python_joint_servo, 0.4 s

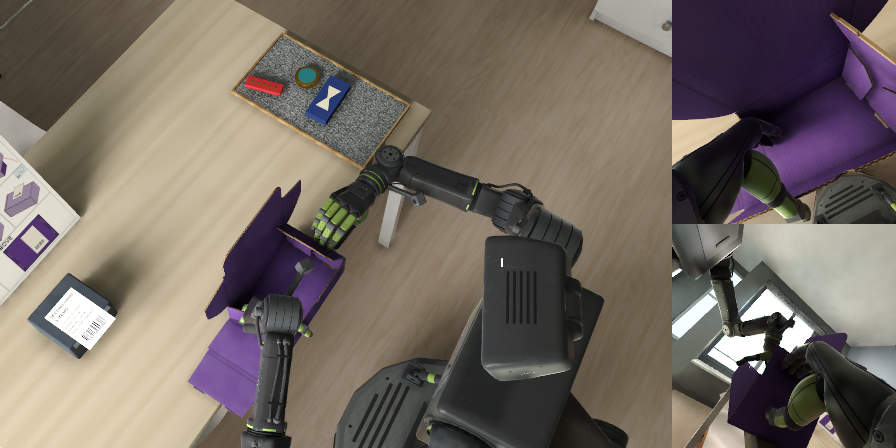R joints 7 35 -8 89 134 -76 -92, 402 -160 860, 14 87 -48, 6 47 88, 61, tips 15 9 124, 21 85 125, 4 85 125, -12 85 122, -28 87 109. L joints 50 23 -61 108 45 -96 68, 420 25 818, -35 -14 -93, -94 4 35, 96, tips 16 16 121, 21 -104 125, 4 -106 123, -16 -104 121, -28 -101 104. Torso joints 372. Base. Camera 159 422 2306, 16 -39 -91, -89 -46 4
right.servo_j([0.123, 0.608, -0.142, 1.546, 2.334, -1.324, -1.602])
right.gripper.move(0.061)
right.move_thumb(0.015, 0.009, 0.124)
right.move_index(0.021, 0.085, 0.125)
right.move_middle(0.004, 0.085, 0.125)
right.move_ring(-0.012, 0.085, 0.122)
right.move_little(-0.028, 0.087, 0.109)
left.servo_j([0.878, 0.405, -1.059, 1.877, 0.781, -1.669, 1.192])
left.gripper.move(0.096)
left.move_thumb(0.016, 0.016, 0.121)
left.move_index(0.021, -0.104, 0.125)
left.move_middle(0.004, -0.106, 0.123)
left.move_ring(-0.016, -0.104, 0.121)
left.move_little(-0.028, -0.101, 0.104)
torso.move(0.372)
base.move(0.000, 0.000, 0.000)

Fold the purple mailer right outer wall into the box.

right.servo_j([0.217, 0.603, -0.211, 1.521, 2.281, -1.335, -1.555])
right.move_index(0.021, 0.086, 0.125)
left.servo_j([0.860, 0.405, -1.055, 1.849, 0.816, -1.653, 1.175])
left.move_thumb(0.015, 0.014, 0.122)
left.move_index(0.021, -0.106, 0.124)
left.move_middle(0.004, -0.106, 0.125)
left.move_ring(-0.013, -0.101, 0.122)
